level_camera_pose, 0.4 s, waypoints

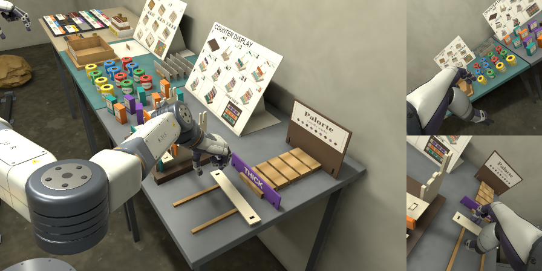R 18 579 644, 1 100 0, 88 -1 47, 45, tips 15 17 125, 23 76 125, 6 77 125, -10 40 66, -22 40 59. L -699 391 1187, 15 98 9, -84 18 -51, 76, tips 15 -1 125, 24 -92 125, 6 -92 125, -10 -40 66, -21 -39 59. Base. Camera 664, 0 59 81, 100 0 0
R505645411501600500588499547045t500500500i500500500m500500500r500500500l500500500 L325598547515598509416518449076t500500500i500500500m500500500r500500500l500500500 B500500500

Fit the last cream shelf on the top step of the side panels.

R520654404500600500589500545045r500500499 Lt500500499
